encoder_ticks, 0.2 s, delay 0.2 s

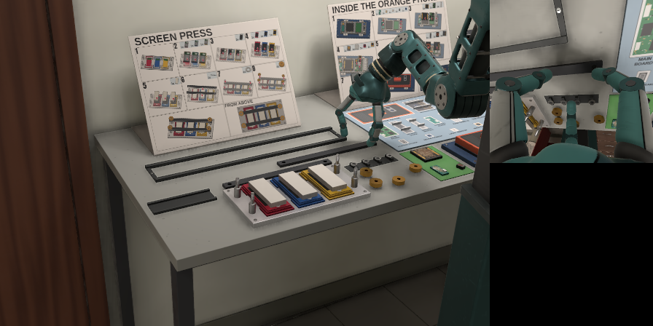R joints -1 12 90 43 -87 120, 456 97 904, -9 12 -99, -40 -91 -7, 72, tips 0 -43 152, 39 23 152, -38 22 152. Torso joints 802. Base. Camera -949 647 1596, 87 -16 -46, -17 -98 1
2038,2182,3068,2532,1059,3415,72,0,-43,152,39,23,152,-38,22,152,802,0,0,2048

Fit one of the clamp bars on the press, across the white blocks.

1962,2169,3146,2491,1046,3463,41,0,-28,136,24,14,136,-23,13,136,802,0,0,2048
